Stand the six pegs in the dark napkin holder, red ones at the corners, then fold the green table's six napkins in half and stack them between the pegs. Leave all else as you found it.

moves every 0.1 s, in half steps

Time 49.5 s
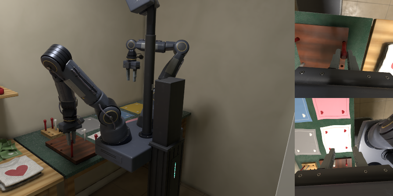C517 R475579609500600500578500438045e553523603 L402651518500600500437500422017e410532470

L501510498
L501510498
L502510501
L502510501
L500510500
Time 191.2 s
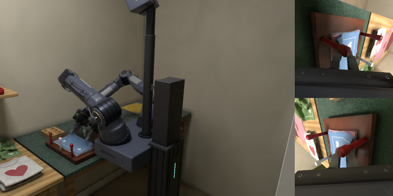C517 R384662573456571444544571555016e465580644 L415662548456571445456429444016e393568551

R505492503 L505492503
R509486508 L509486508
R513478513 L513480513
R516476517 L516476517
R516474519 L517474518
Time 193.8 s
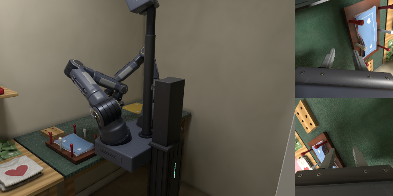C517 R421640613461590482581543539045e501536637 L438640577461590481419457461045e401554551

R573498561508532479500 L531498545507532481500e492512502
R584506566507534481500 L539506552506534483500
R591510570505536484500 L542512554505536484500
R595514570504536486500 L546516559505538484500
R596516569502538485500 L545516561504538486500e509534531
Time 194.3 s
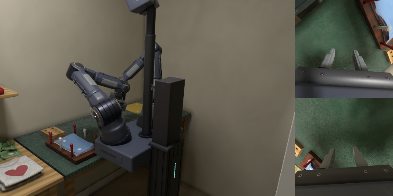C517 R443642631471596496595529513045e512528630 L448642592472596496405472488045e402559555

R597516564502536485500 L544516562502536485500
R597516564501538484500 L546516563501536484500
R597514564501538484500 L546516566501538484500
R596514561499536483500 L546514566499538486500e517542534
R597514560498536485500 L544516569499538486500
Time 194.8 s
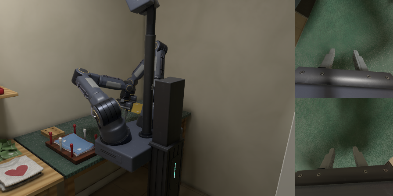C517 R468646648485599503597515481045e520526627 L460646609485599502403485520045e406568564

R596516557498536485500 L544516569498536485500
R595514556497538486500 L546516570497536486500
R591514554495536485500 L548516572497536486500e541544540
R593518555494536487500 L547518576496538488500e549552542
R590522553496536488500 L544522577495536490500
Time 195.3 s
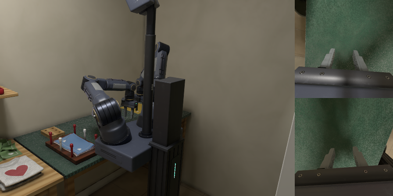C517 R492651663497600501586503450045e525528629 L471651629497600501414497551045e415579574

R573526545497530493500 L539526566497528493500
R557528537498522496500 L532528555500522496500
R542526528499516497500 L523526542501516498500
R528518520501510498500 L515520528502510501500
R514508508 L509510512502506501500
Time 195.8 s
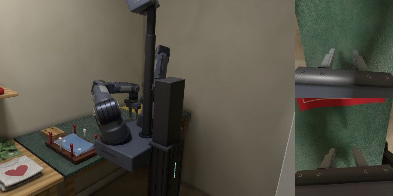C517 R503657672500600500577500436045e526533635 L478658641499600499423500563045e429587581

L503502502
hold
hold
R501498498
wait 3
B500498500
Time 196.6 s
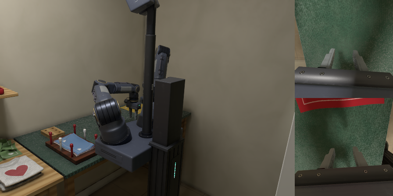C517 R504658672500600500577500436045e527533635 L478658641500600500423500564045e429587581

L499498497 B500490500
B500478500
B500466501
L504500500 B500456501
B500447501
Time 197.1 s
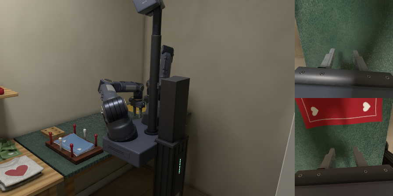C517 R511658682500600500577500437045e534533645 L485658651500600500423500564045e437587591

B500439500
B499434500
B499431501
B500431501
B500432501
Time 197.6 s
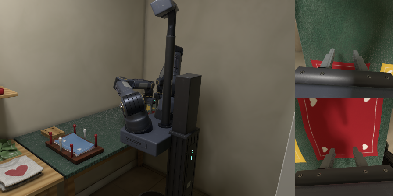C517 R534658710500600500577500437045e555533671 L508658679499600500423500564045e458587616

B500437500
B500443501
B500452500
B499461501
B500473500
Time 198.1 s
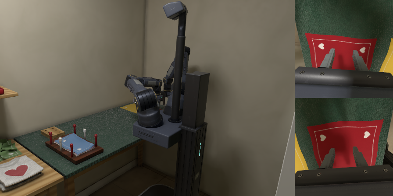C517 R549658731500600500578500437045e571533693 L524658699499600500423500563045e474587638

B500484500
hold
hold
hold
hold
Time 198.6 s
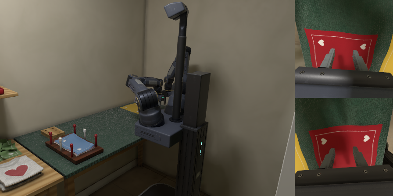C517 R551657732500600500578500437045e574533696 L525658701500600500423500564045e477587641

hold
R504514498 L503514499
R506530499 L506528499
R508546498 L509544501
R510552499 L512552500
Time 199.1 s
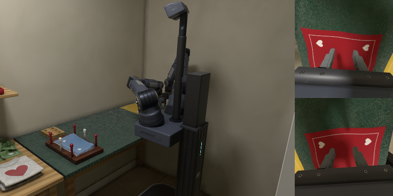C517 R552665733500600500578500437045e573536700 L526665702500600500423500564045e478590642

R507552497500502500500 L508554498
R504548498 L504548498
R499538497 L501536498
R499526497 L499524497e501522503
L499512497
